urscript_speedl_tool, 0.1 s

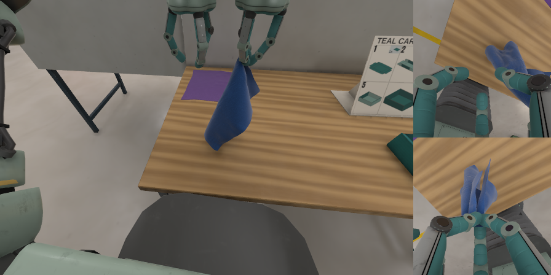R 100 164 382, -1 100 0, 37 1 -93, 0, tips 0 -8 144, 0 2 147, -11 2 145. L -30 168 403, 0 100 0, 61 0 79, 42, tips 0 29 147, 25 -15 146, -25 -15 146. Base. Head 9 49. Camera 1278, 0 75 66, 100 0 0

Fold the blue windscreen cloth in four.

speedl(in_tool([-0.041, -0.009, -0.058, 0.13, -0.11, 0.03]), a=5) # right
rq_move(226) # right
set_thumb([0.000, 0.000, 0.000]) # right
set_index([0.000, 0.000, 0.000]) # right
set_middle([0.000, 0.000, 0.000]) # right
speedl(in_tool([0.088, -0.036, 0.003, 0.00, 0.00, 0.00]), a=5) # left
rq_move(179) # left
set_thumb([0.000, 0.000, 0.000]) # left
set_index([0.000, 0.000, 0.000]) # left
set_middle([0.000, 0.000, 0.000]) # left
set_base([0.000, 0.000, 0.00])
set_head([0.00, 0.00])
